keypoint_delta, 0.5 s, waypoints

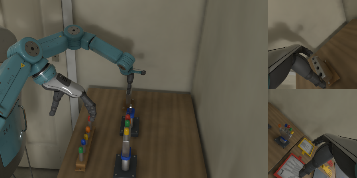R -157 525 695, 0 100 0, 100 0 -5, 96, tips 15 -12 123, 21 106 124, 4 106 125. L 12 808 1326, 0 100 0, -6 0 -100, 96, tips 15 12 123, 24 -105 124, 6 -106 125. Camera 1735, 2 53 85, 100 -4 0

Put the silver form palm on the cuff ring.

R500500500 L500527499498501501501501501t500500500i500501501m500500500
